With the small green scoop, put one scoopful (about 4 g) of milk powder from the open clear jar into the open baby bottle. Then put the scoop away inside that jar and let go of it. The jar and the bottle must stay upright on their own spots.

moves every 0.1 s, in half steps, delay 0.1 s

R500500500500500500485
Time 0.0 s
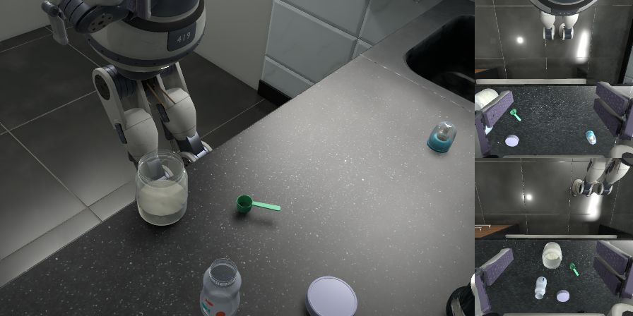C544 R463592411500600500568500573120e479560471 L513592474500600500568500573120e542562529

R515510495500496500500 L509500510500502500500
R535526488500492500463 L523500524500506500500
R561544481500486500500e519514501 L534500535500510500500
R579556475500482500460e514510501 L536500535500510500500
R589564470500480500460e511510498 L524500527500508500500
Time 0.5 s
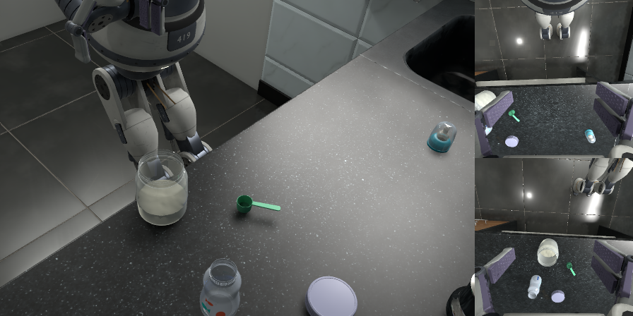C544 R471598408500600500563500577107e482562471 L518592479500600499571501570120e546562533

R591568469500480500460e516514491 L512500513
R591570469499478497472e524522483 L503500503
R591570469499478497473
R589572470499478497500
R586572471499480497493
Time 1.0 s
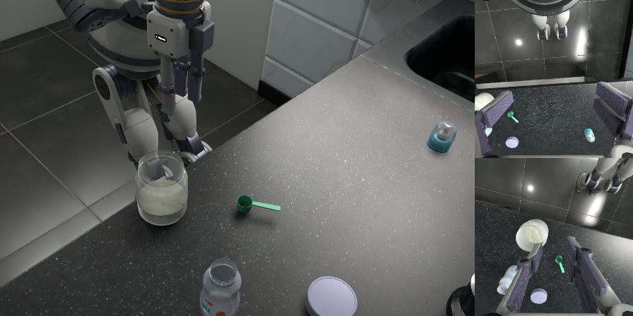C544 R493615401499600501548500588036e487567468 L520592481500600499573501568120e549562536

R586574471499480497500
R586576471499480497500
R584578471499480497500e516540459
R582578472499480497500e514544454
R582580472499480497500e508546447
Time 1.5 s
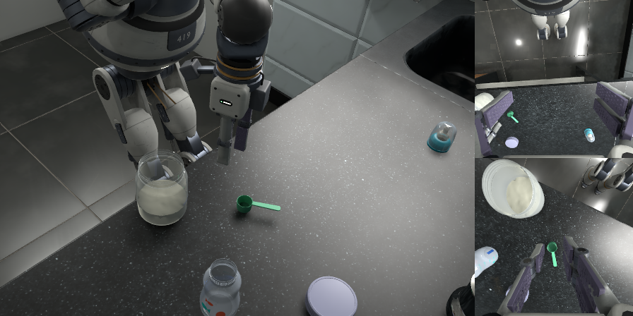C544 R514634394499600501533499595031e492577459 L520592481500600499573501568120e549562536

R582580472497482497500
R573570473497484497500
R557558479499488497500
R536536486499492497500
hold
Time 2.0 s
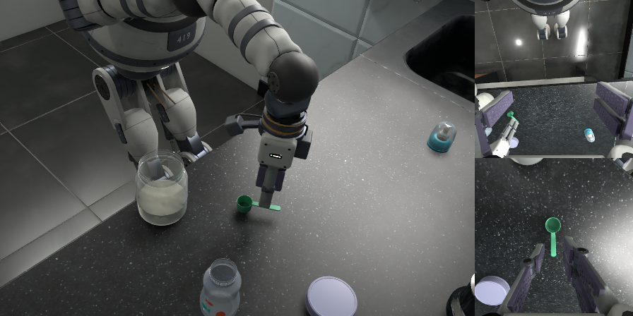C544 R531651389499600501520499598031e495591445 L520592481500600499573501568120e549562536

hold
hold
hold
hold
R500502500
R500516500
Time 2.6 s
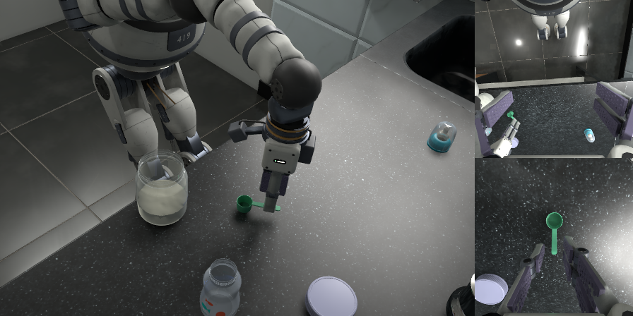C544 R532651388500600500519500598031e495593444 L520592481500600499573500568120e549562536

R499532502
R499540502
R499534502500500500469
R499520502
hold
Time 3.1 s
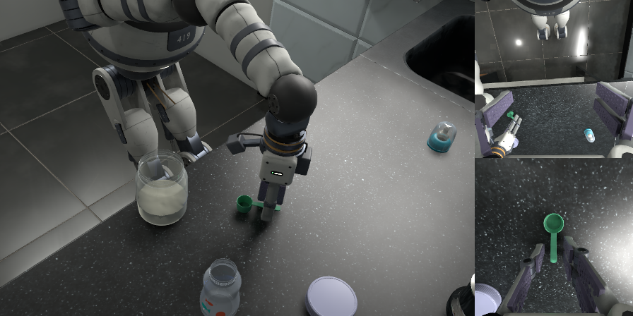C544 R532659388500600500519500598031e496595445 L520592481500600499573500568120e549562536

hold
hold
hold
R500498500500498500500
R496486500500492500500
R494476500500482500500
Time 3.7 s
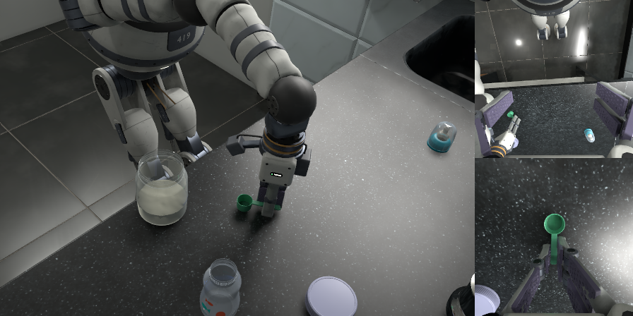C544 R532659389500600500518500598009e496595445 L520592481500600499573500568120e549562536

R487478499500466500500
R483492500500454500500
R481500499500448500500
R481500499500446500500
R481500499500446500500e496486505
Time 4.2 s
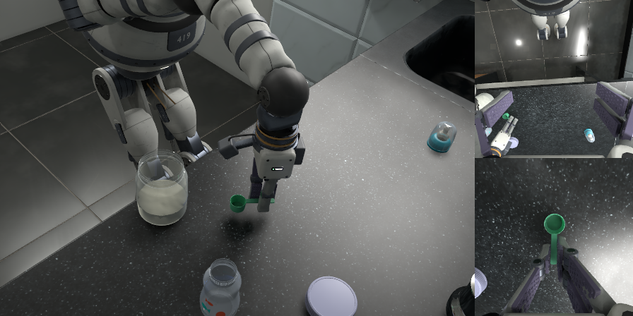C544 R529656388500600500484500599009e495590446 L520592481500600499573501568120e549562536

R481498499500446500500e495486507
R481500499500446500500
R480502501500446500500
R481498499500450500500
R483502500500454500500
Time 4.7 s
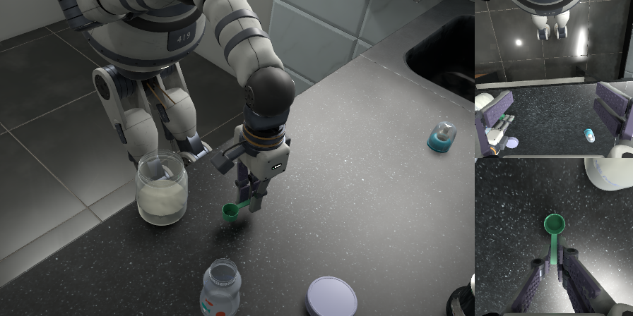C544 R523656388500600500438500578009e492585447 L520592481500600499573501568120e549562536

R490512498500468500500
R496524500500484500521
R498520499
hold
hold
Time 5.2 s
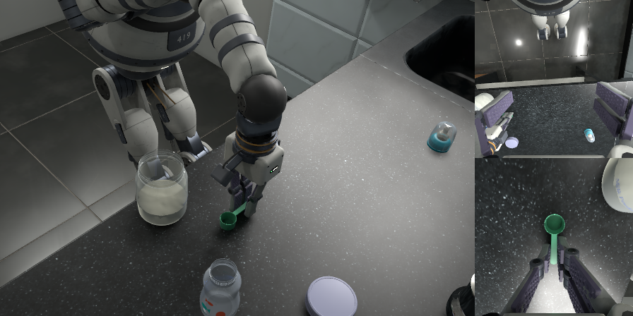C544 R522659388500600500427500568018e492585446 L520592481500600499573501568120e549562536

hold
hold
hold
Re488492491
Re472482478
Re460478465
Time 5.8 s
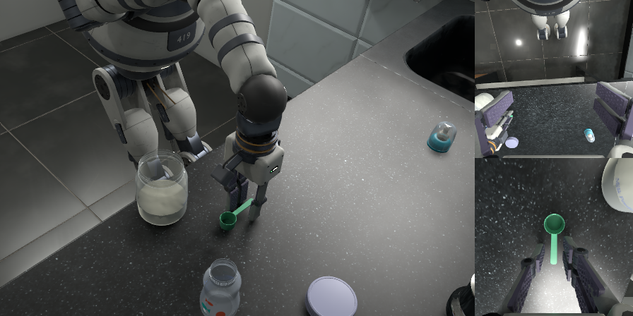C544 R522659388500600500427500568030e491585446 L520592481500600499573501568120e549562536

R500498500500500500500e454478465
Re454486463
Re455492461
Re455498461
Re454500463
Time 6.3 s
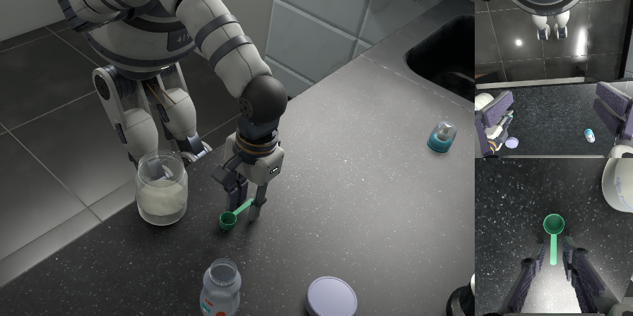C544 R522659388500600500427500568030e481581437 L520592481500600499573501568120e549562536

Re456510459
Re456514459
Re458522458
Re463526462
R500500500e467530464
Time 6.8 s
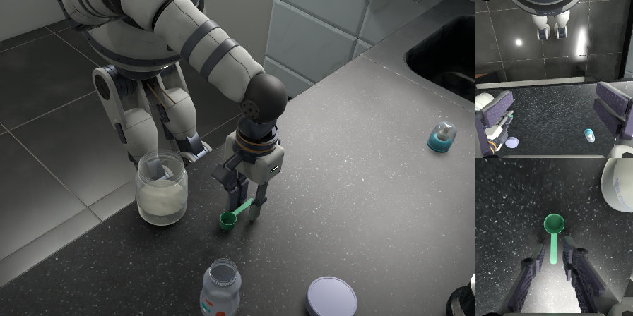C544 R522659388500600500427500568030e470583427 L520592481500600499573501568120e549562536

R500498500499498502500e470534467
R500498500493500508500e491520486
R500498500484500513500
R503496503477500521500
R503494503473500526500
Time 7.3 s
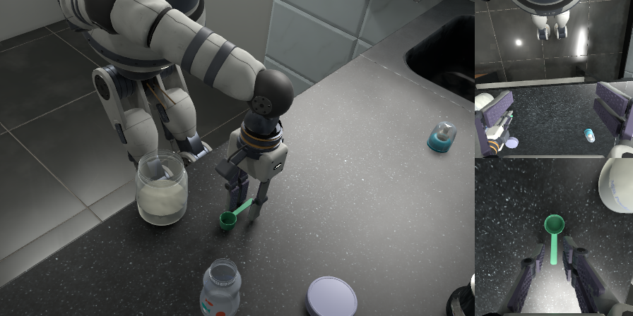C544 R522659388494600493427500568030e466588422 L520592481500600499573500568120e549562536

R503496503469500529500
R503496503469500531500
R505496504469500531500
R505496504469500529500
R503496503469500529500
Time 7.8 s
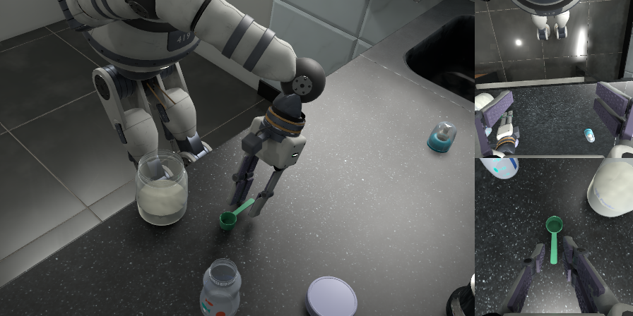C544 R523657389470590468427500568030e479586432 L520592481500600499573500568120e549562536

R501496503469500529500
R503500503469500531500
R505502504469498531500
R504502506469498531500e548544532
R502502505470500527500
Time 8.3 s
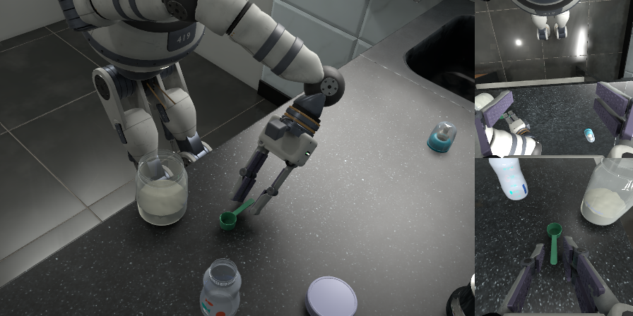C544 R524657390450568447427499568030e493592442 L520592481500600499573500568120e549562536

R503504503474500522500
R504500501480500518500
R501502503489500511500
hold
hold
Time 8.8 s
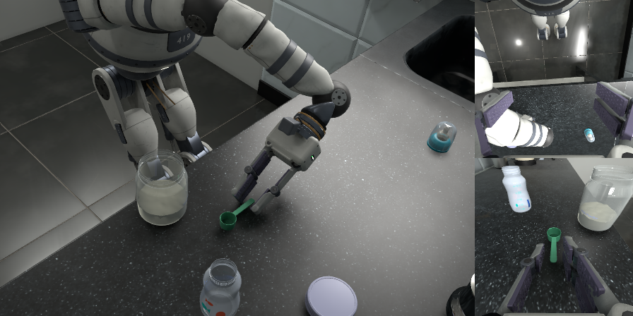C544 R524657391441550437427500568030e500601447 L520592481500600499573500568120e549562536

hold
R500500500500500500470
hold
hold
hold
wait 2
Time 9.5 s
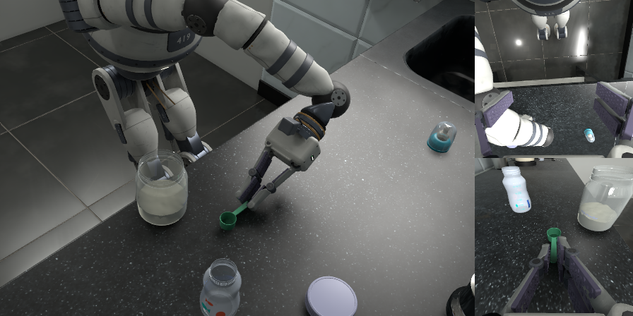C544 R524657390441550437427500568009e500601447 L520592481500600499573500568120e549562536

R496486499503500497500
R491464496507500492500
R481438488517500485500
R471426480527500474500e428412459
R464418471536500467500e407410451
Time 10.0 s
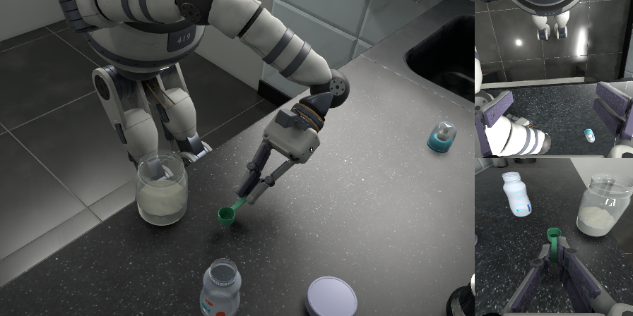C544 R522651390444556439427500568010e496593446 L520592481500600499573501568120e549562536

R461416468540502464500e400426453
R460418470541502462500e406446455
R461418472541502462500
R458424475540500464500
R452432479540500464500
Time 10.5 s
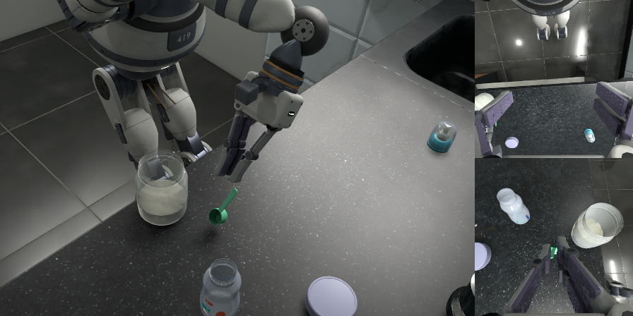C544 R512629382469589466427500568000e469575433 L520592481500600499573501568120e549562536

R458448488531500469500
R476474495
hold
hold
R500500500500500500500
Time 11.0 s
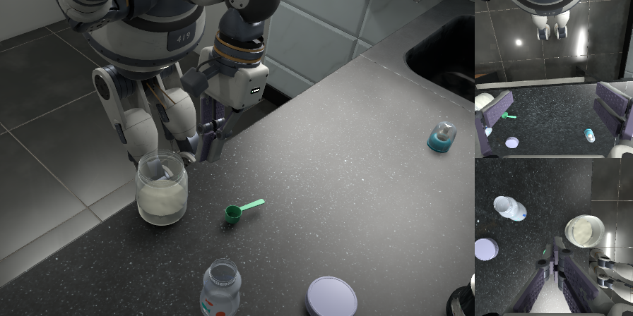C544 R506620380485597483427501568000e461574429 L520592481500600499573501568120e549562536

R500500500500500500515
R510516506491500507500
R525536514482502519535
R538554523471504530500
R547564529464504537540
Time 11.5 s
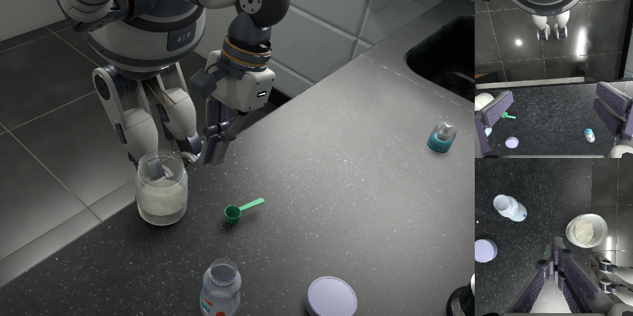C544 R509625381477594475427500569002e467574432 L520592481500600499573500568120e549562536

R552570533459504540537
R553572534459502540515
R552574531461502540500
R550570530461504539500
R544560526466504532500
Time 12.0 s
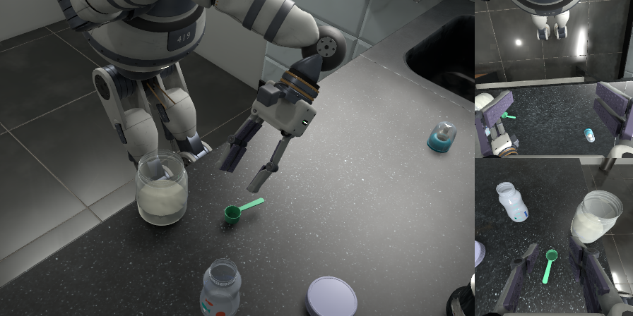C544 R520640388450571450429499571050e488584442 L520592481500600499573500568120e549562536

R534544522475502525500
R519526512486500514500
hold
hold
hold
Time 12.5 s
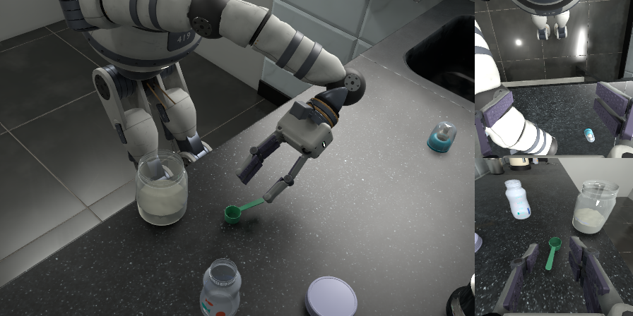C544 R527650393437550440431500572050e502603450 L520592481500600499573500568120e549562536

R500500500
R500508500
R500522500500504500500
R500534500499506502500
R500536500499506502500
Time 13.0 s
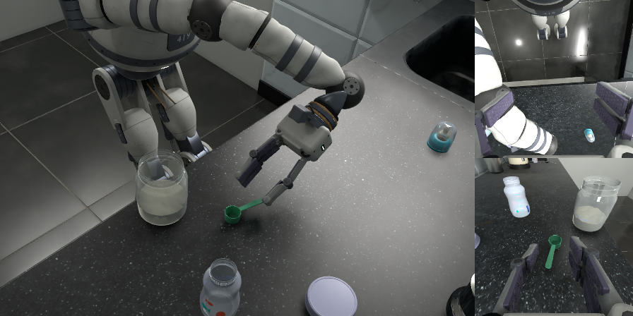C544 R527653393437550441432500573050e502605450 L520592481500600499573501568120e549562536

R500530500500504500460
R500516500500502500460
R501504498500500500460
hold
R500500500500500500460
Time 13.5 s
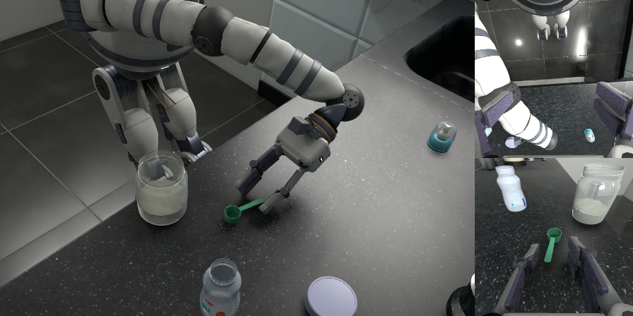C544 R527657393435550443434500575037e504612450 L520592481500600499573500568120e549562536

R500500500500500500474
hold
hold
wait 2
R498490499501500496500
R491468496505500491500
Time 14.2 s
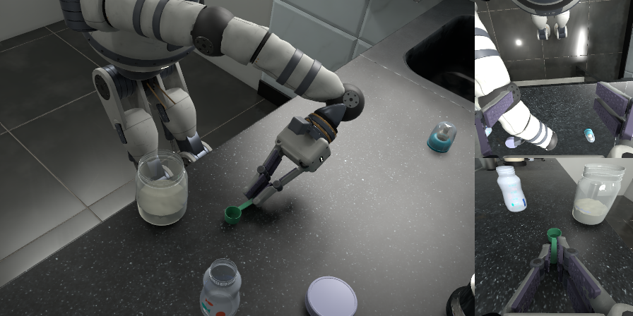C544 R527657393435550443434500575009e504612450 L520592481500600499573500568120e549562536

R480442490515500484500
R467424479527498474500e437378458
R460418471535498466500e414380451
R457414468539498461500e398396447
R456420470539498460500
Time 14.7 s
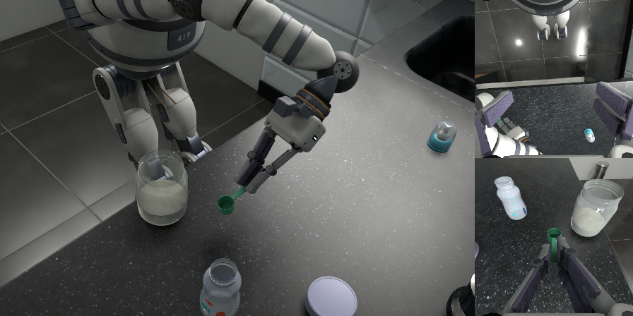C544 R520642388448571453432499573009e488585441 L520592481500600499573501568120e550562536

R456416470539496460500
R451422472539496461500
R449430476536498463500
R444438485536498463500
R436450494538498463500
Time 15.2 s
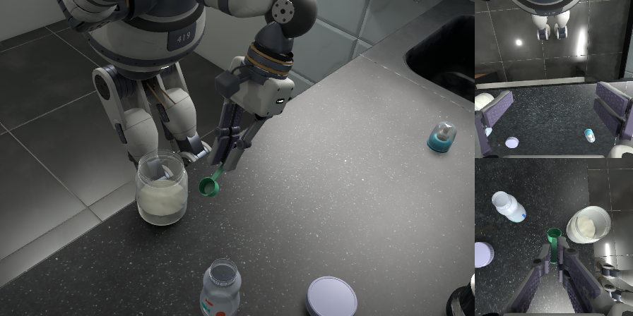C544 R510624382475594477430499571009e468575432 L520592481500600499573501568120e549562536

R427464506539496461500
R418480517539496461500
R423492526535496466500
R437498525527498474500
R457500517519498484500
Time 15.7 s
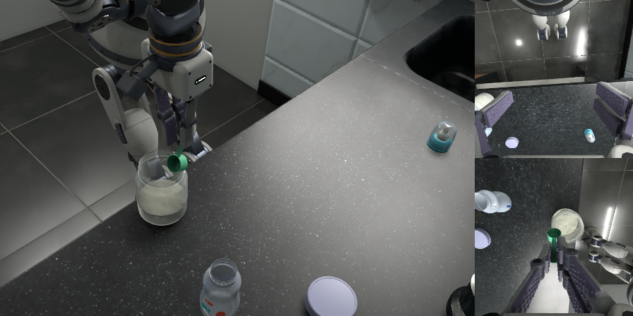C544 R491616385510599509427501568009e435574424 L520592481500600499573501568120e549562536

R477502508511500494500
hold
hold
R502500501
R500502500500500500500
